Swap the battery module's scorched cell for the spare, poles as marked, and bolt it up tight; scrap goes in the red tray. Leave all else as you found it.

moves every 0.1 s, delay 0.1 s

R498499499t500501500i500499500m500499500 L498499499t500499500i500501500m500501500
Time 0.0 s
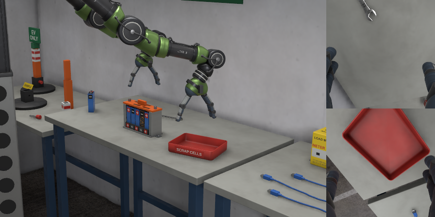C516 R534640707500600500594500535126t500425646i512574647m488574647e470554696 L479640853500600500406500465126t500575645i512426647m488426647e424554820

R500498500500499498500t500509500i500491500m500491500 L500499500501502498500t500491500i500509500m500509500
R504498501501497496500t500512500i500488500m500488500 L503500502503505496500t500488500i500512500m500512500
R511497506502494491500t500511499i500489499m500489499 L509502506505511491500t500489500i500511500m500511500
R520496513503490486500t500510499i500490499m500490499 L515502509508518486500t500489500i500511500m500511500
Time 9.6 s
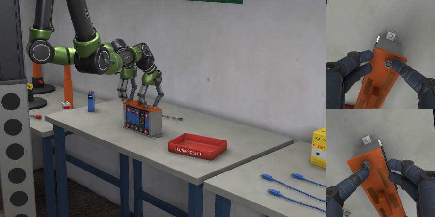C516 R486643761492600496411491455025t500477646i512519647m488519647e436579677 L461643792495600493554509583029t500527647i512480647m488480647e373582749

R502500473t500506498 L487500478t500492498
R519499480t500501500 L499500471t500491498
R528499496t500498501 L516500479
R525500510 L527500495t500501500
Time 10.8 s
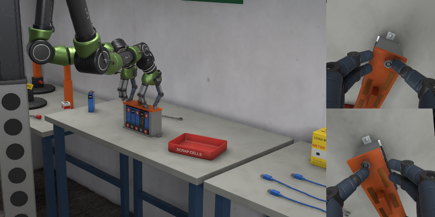C516 R486643761492600496411491455025t500478646i512519647m488519647e436579677 L461643792495600493554509583029t500526646i512480647m488480647e373582749

R502500473t500506498 L487500478t500492499
R519499480t500500499 L499499471t500491498
R527499496t500498501 L516500479t500494499
R525500510t500497501 L527500494t500500499
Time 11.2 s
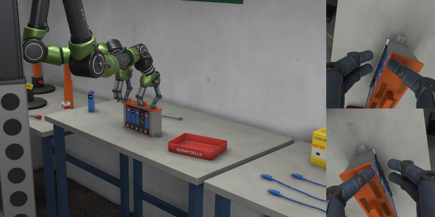C516 R489642753492600496411491455021t500481645i512519647m488519647e436580673 L459642784495600493554508583020t500518645i512480647m488480647e369581749

R512499517 L525500512t500502501
R498499517 L515499522t500503501
R489499513 L499499520
R485498510 L487498511t500501500
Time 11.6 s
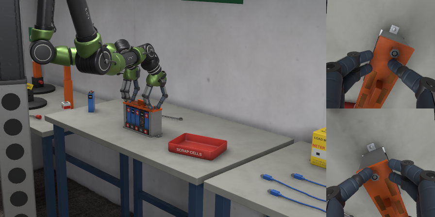C516 R492643759492600496411491455025t500477646i512519647m488519647e439578678 L466643790495600492554509583023t500520646i512480647m488480647e377583751

R481499505 L483498505
R477499499t500505499 L482499502
R478500486t500507499 L480500497t500496499
R485501475t500508499 L479500489t500494498
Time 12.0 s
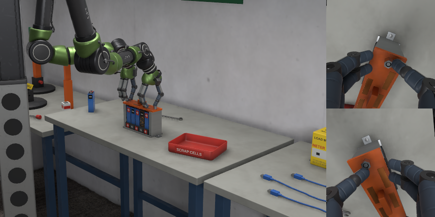C516 R486642761492600496411491455025t500477646i512519647m488519647e436579677 L461643792495600493554509583029t500526647i512480647m488480647e373582749

R502500473t500506499 L487500478t500492498
R518499479t500501500 L499499471t500492498
R520499488t500498500 L516499479
L527500493t500501500
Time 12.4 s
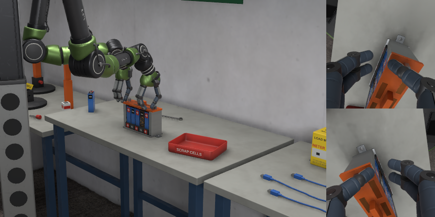C516 R489642753492600496411491455021t500481645i512519647m488519647e436580672 L458642784495600493554508583021t500518645i512480647m488480647e369581749

L523500502t500502501
R500500501
L502499500
hold
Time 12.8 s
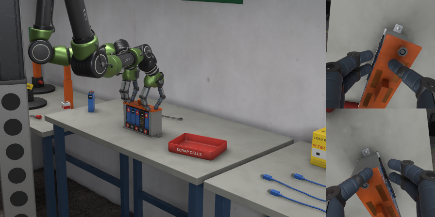C516 R490643753492600496411491455023t500480645i512519647m488519647e436580672 L465643785495600493554509583023t500520646i512480647m488480647e375582751

hold
hold
hold
R501500499 L501500500
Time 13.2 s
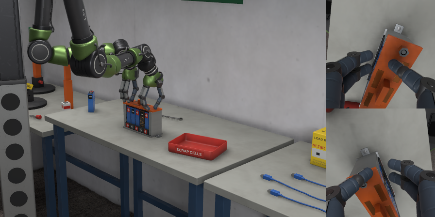C516 R490642753492600496411491455023t500480645i512519647m488519647e436580672 L465642785495600493554509583023t500520646i512480647m488480647e375582751

R501500500
hold
hold
hold
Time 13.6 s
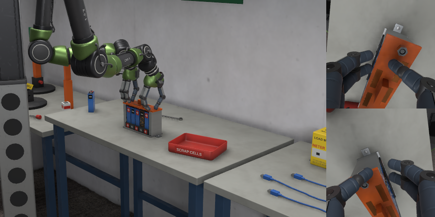C516 R490643753492600496411491455023t500480645i512519647m488519647e436580672 L465643785495600493554509583023t500520646i512480647m488480647e375582751

R506499506 L501500509
R511499513 L502500518
R507498517 L497499519
R497499516 L490499513
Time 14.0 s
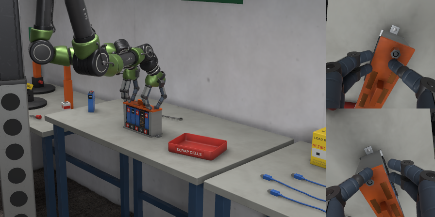C516 R493642756492600496411491455023t500480645i512519647m488519647e439579676 L465643789495600493554509583023t500520646i512480647m488480647e377583751

R490499513 L485499507
R486499510 L483499502
R481499506 L479500497
R477499500t500505499 L478500489
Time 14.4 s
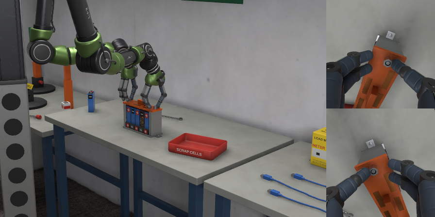C516 R490642761492600496411491455028t500474647i512519647m488519647e438578679 L461642792495600493555508583029t500527647i512480647m488480647e373582749

R478500487t500507499 L485500478t500492498
R485500474t500508498 L497500471t500490497
R504500473 L515499477t500492498
R521500481t500499500 L527499492t500498500
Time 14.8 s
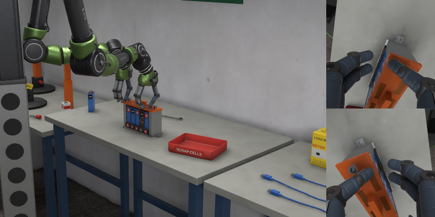C516 R485642755493600496411492455020t500482645i512519647m488519647e435580672 L458643785495600493554508584021t500518645i512480647m488480647e369581749

R528500498 L526500511t500502501
R524500511 L517500522
R510499517 L501500520
R496498516 L488499513
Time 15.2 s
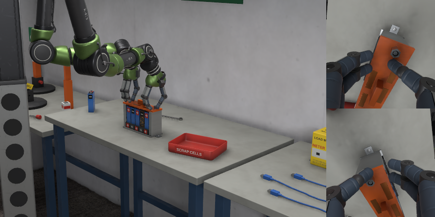C516 R494643757492600496411491455022t500480645i512519647m488519647e439579676 L466643790495600493554509583023t500520646i512480647m488480647e377583751

R488498512 L482498506
R486498509 L482498502
R482499505 L481499496t500497499
R478500500t500506499 L480500489t500494498
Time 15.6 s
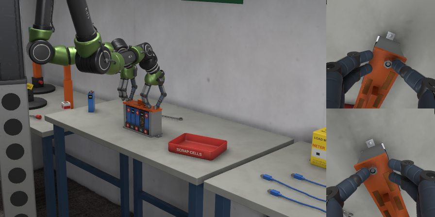C516 R490642761492600496411492455028t500474647i512519647m488519647e438578679 L461642792495600493554508583029t500527647i512480647m488480647e373582749

R479500487t500507498 L486500478t500492498
R485500475t500508498 L497500471t500490498
R503500472t500505499 L515499477t500492498
R520500480t500500501 L527499492t500498500
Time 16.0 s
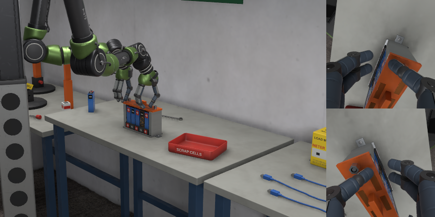C516 R485642755493600496411492455020t500482645i512519647m488519647e435580672 L459642785495600493554509584021t500518645i512480647m488480647e369581750

R528500497t500498501 L526500510t500502500
R525500512 L516500521t500503501
R511499518 L501500520
R496499516 L488499514
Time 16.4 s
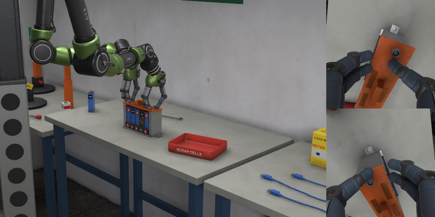C516 R494643757492600496411491455022t500480646i512519647m488519647e439579676 L466643789495600493554509584023t500520645i512480647m488480647e377583751

R487498512 L482498506
R486498509 L482498502
R482499505t500503499 L481499496
R478500499t500505498 L480500489t500494498
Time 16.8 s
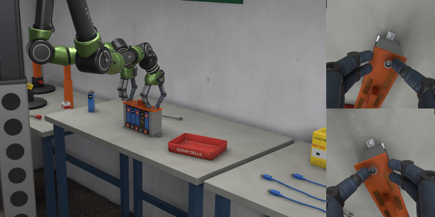C516 R490642761492600496411492455028t500474647i512519647m488519647e438578679 L461642792495600493554508583029t500527647i512480647m488480647e373582749

R478500487t500507498 L486500478t500492498
R485500475t500508498 L497500471t500490497
R503499473 L515499477t500492498
R521500480t500501500 L527499492t500498500
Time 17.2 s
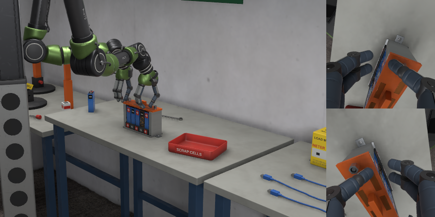C516 R485642755493600496411492455021t500482645i512519647m488519647e435580672 L459642785495600493554508584021t500518644i512480647m488480647e369581750

R528500497t500498501 L526500511t500502501
R525500511 L516500522
R511499518 L501500520
R496499516t500499500 L488499513
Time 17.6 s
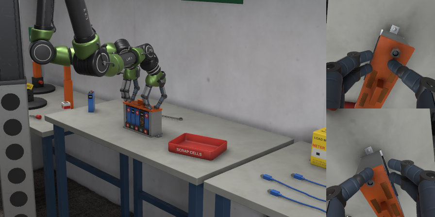C516 R494642757492600496411491455022t500480646i512519647m488519647e439579676 L466643790495600493554509583022t500520645i512480647m488480647e377583751

R487498512 L482498506
R486498509 L482498502
R482499505 L481499496
R478500500t500506499 L480500489t500495499
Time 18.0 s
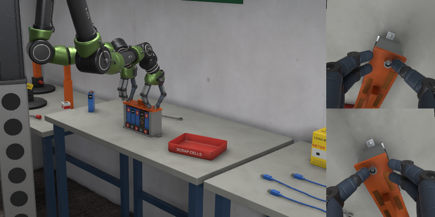C516 R490642761492600496411492455028t500474647i512519647m488519647e438578679 L461642792495600493554508583029t500527647i512480647m488480647e373582749

R479500487t500507498 L486500478t500492498
R485500475t500508498 L497500471t500490498
R503499472t500505498 L515499477t500491498
R520500480t500501500 L527499492t500498500
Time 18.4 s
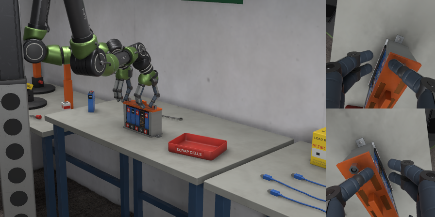C516 R485642755493600496411492455020t500482645i512519647m488519647e435580672 L459642785495600493554508584021t500518645i512480647m488480647e369581750

R528500497t500498501 L526500510t500502500
R525500512 L516500521
R511499518 L500500520
R496499516t500499500 L488499514
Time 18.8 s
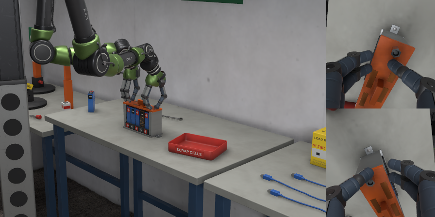C516 R494642757492600496411491455022t500480646i512519647m488519647e439579676 L466642789495600493554509584023t500520645i512480647m488480647e377583751

R487498512 L482498506
R486498509 L482498502
R482499505 L481499496t500497500
R478500499t500506499 L480500489
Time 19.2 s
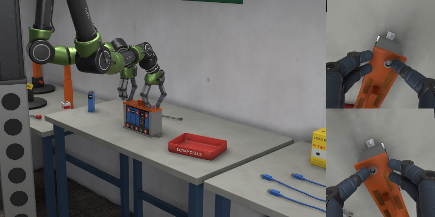C516 R490642761492600496411492455028t500474647i512519647m488519647e438578679 L461642792495600493554508583029t500527647i512480647m488480647e373582749

R479500487t500507498 L487500478t500492499
R485500475t500508498 L497500471t500490498
R503499473 L515499477t500491498
R519500479t500500501 L526500490t500498499
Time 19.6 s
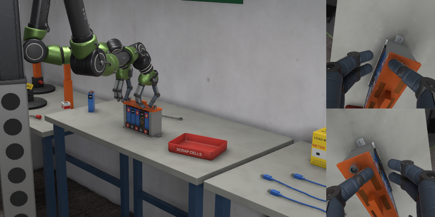C516 R485642755493600496411492455020t500482645i512519647m488519647e435580672 L459642785495600493554509584021t500518645i512480647m488480647e369581750

R522500489t500498501 L524500500t500502500
hold
hold
Rt500499500
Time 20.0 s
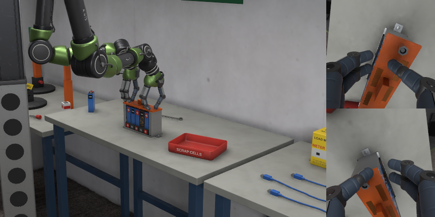C516 R491642753492600496411491455022t500480646i512519647m488519647e436580672 L466642785495600493554509583022t500520645i512480647m488480647e375582751

hold
hold
hold
hold
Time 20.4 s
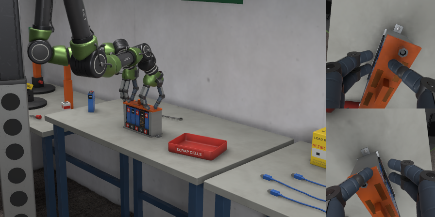C516 R490642753492600496411491455023t500479646i512519647m488519647e436580672 L465642785495600493554509583023t500520645i512480647m488480647e375582751

R500500499 L500500499
hold
hold
hold
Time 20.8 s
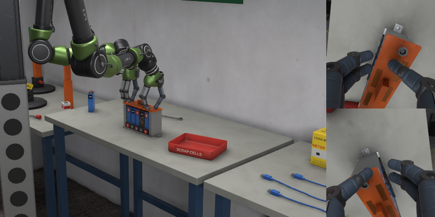C516 R490642753492600496411491455023t500479646i512519647m488519647e436580672 L465642785495600493554509583023t500520645i512480647m488480647e375582751

R505499507 L501499509
R511499514 L502499518
R507499518 L497499519
R497499516 L490499513
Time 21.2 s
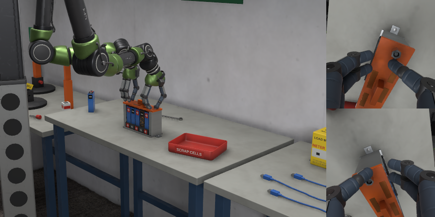C516 R493642756492600496411491455023t500479646i512519647m488519647e438579676 L465642789495600493554509583023t500520645i512480647m488480647e377583751

R490499513 L485499506t500501500
R486498510 L482499503
R481499506t500504499 L478499497500500500500
R476499500 L477500490t500495499
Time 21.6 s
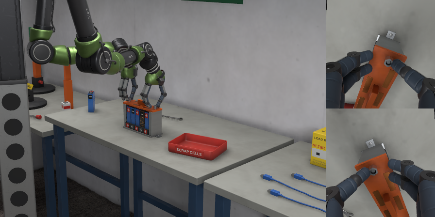C516 R490642761492600496411492455028t500474647i512519647m488519647e438578678 L461642792495600493555508583030t500527646i512480647m488480647e373582749

R477500486t500507498 L485500478t500492499
R485500474t500508498 L498500471t500489498
R504500473t500503499 L516499477t500492499
R522500481t500499500 L527499493t500499500
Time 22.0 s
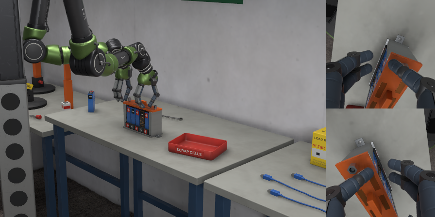C516 R484642755493600496411492455021t500482645i512519647m488519647e434581672 L458642784496600493555508583021t500518645i512480647m488480647e369581749

R529500498 L526500511t500502500
R524500511 L516500522t500503500
R510499517 L500500520
R495499516 L488499513
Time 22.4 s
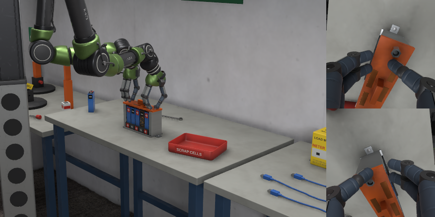C516 R493642757492600496411491455022t500480645i512519647m488519647e438579676 L466642789495600492554509583023t500520645i512480647m488480647e377583751

R487498512 L482498506
R486498509 L482498502
R482499506 L480499496
R478500500t500507499 L479500489t500494499
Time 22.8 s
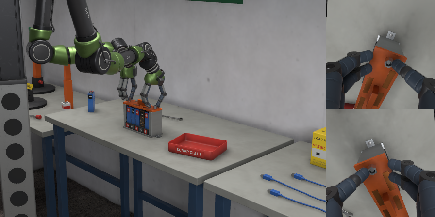C516 R490641761492600496411492455029t500474646i512519647m488519647e438578678 L461642792496600493555508583030t500527647i512480647m488480647e373582749

R478500487t500508499 L486500478t500491499
R485500475t500509499 L497500471t500489498
R503499472t500505499 L515499477t500491498
R521500480t500500499 L527499492t500498499
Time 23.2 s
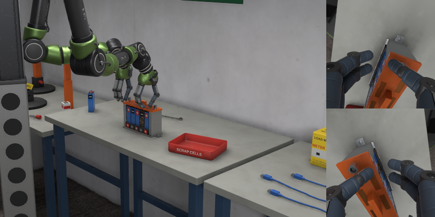C516 R484641755493600496411492455020t500482645i512519647m488519647e435581672 L458642785495600493554509583021t500518645i512480647m488480647e369581749

R528500497t500497500 L526500510t500502500
R525500512 L516500522
R510499518 L500500521t500503501
R496499516 L488499513
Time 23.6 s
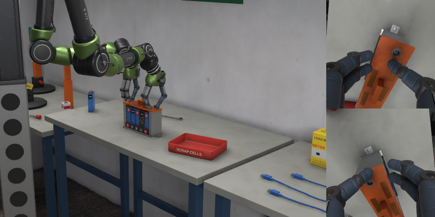C516 R493642757492600496411491455023t500480645i512519647m488519647e439579676 L466642789495600492554509583022t500520645i512480647m488480647e377583751

R487498512 L483498506
R486498509 L482499501
R482499506t500504499 L479500496t500496499
R478500500t500507499 L480500489t500494498
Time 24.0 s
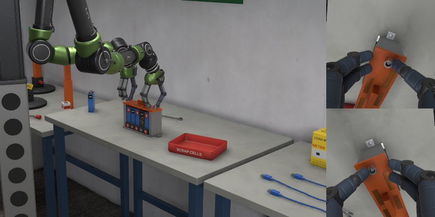C516 R490641761492600496411492455029t500474647i512519647m488519647e438578679 L461641792496600493555508583030t500527647i512480647m488480647e373582749

R478500486t500508499 L486501479t500491498
R486500475t500507499 L498500471t500491498
R504500473t500501500 L515499478t500497499
R521500481t500499500 L527499493t500501500
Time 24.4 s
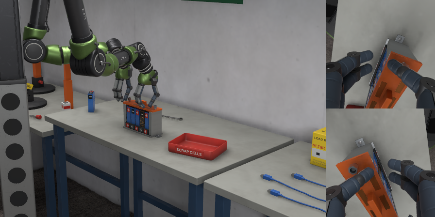C516 R485641755493600496411492455021t500482645i512519647m488519647e435581672 L458642784495600493555509583021t500518645i512480647m488480647e369581749

R530500494t500498500 L530500510
R529500506 L523501520500500500500
R519501517502500496500 L508501524504500497500
R506502523504500492500 L494502523508500495500
